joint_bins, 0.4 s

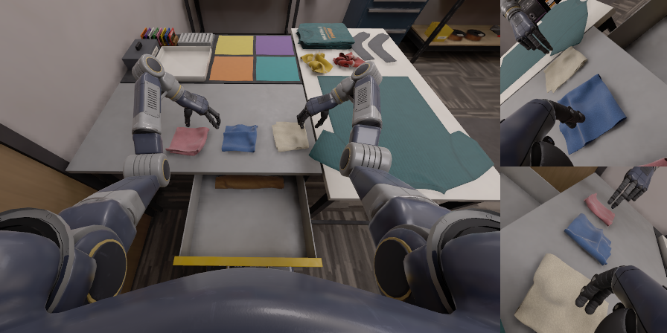R joints 17 63 -4 32 43 -103 -99, 604 -243 838, 0 5 -100, 1 100 5, 45, tips 15 14 124, 23 74 125, 6 74 125, -10 40 66, -21 39 60. L joints 14 57 -8 49 46 -107 -86, 583 189 863, 0 0 -100, 1 100 0, 96, tips 15 12 123, 24 -104 125, 6 -106 125, -10 -40 67, -21 -39 59. Torso joints 527. Base. Head 0 60. Camera 101 0 1371, 50 0 -87, 0 -100 0

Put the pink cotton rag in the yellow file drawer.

129 132 130 109 130 135 117 96 128 130 128 128 126 128 128 127 128 128 128 128 128 127 128 128 128 128 128 128 128 128 255 128 128 128 128 128 128 128 128 128 128 128 128 128 128 128 128 128 128 128 128 128
